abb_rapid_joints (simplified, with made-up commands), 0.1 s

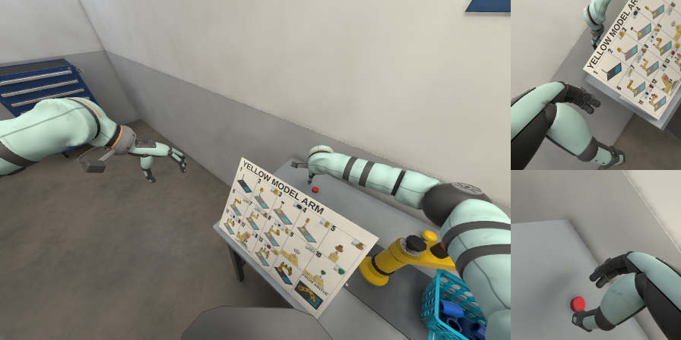R joints 68 45 -72 79 65 -83 108, 613 -218 110, 0 0 -100, 90 -43 0, 46, tips 13 10 104, 20 69 105, 5 69 105. L joints 54 86 -38 118 123 -71 9, 431 248 307, 0 0 -100, -57 82 0, 64, tips 13 -1 104, 20 -78 106, 5 -78 106. Torso joints 300. Base. Head 2 40. Camera 115 3 632, 72 2 -70, 3 -100 0
T_ROB_R: MoveAbsJ [68.3,45.0,-72.0,79.0,64.8,-83.0,107.7], v10, fine, tool0;
T_ROB_R: g_MoveTo 45.6;
T_ROB_R: Set_thumb [12.6,10.5,104.3];
T_ROB_R: Set_index [19.9,68.7,105.2];
T_ROB_R: Set_middle [5.4,68.7,105.3];
T_ROB_L: MoveAbsJ [54.5,86.1,-37.6,117.8,123.1,-71.4,9.2], v10, fine, tool0;
T_ROB_L: g_MoveTo 64.5;
T_ROB_L: Set_thumb [13.2,-0.7,104.5];
T_ROB_L: Set_index [20.3,-77.8,105.7];
T_ROB_L: Set_middle [5.5,-77.6,105.5];
Set_torso [299.7];
Set_base [0.0,0.0,0.0];
Set_head [1.6,40.1];

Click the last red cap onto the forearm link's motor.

T_ROB_R: MoveAbsJ [65.7,43.1,-72.2,70.6,61.4,-77.4,105.5], v400, fine, tool0;
T_ROB_R: g_MoveTo 45.9;
T_ROB_R: Set_thumb [12.8,10.3,104.3];
T_ROB_R: Set_index [19.9,68.8,105.2];
T_ROB_R: Set_middle [5.4,68.9,105.3];
T_ROB_L: g_MoveTo 64.6;
T_ROB_L: Set_thumb [13.2,-0.2,104.5];
T_ROB_L: Set_index [20.3,-78.1,105.7];
T_ROB_L: Set_middle [5.5,-78.2,105.4];
Set_base [0.0,0.1,0.0];
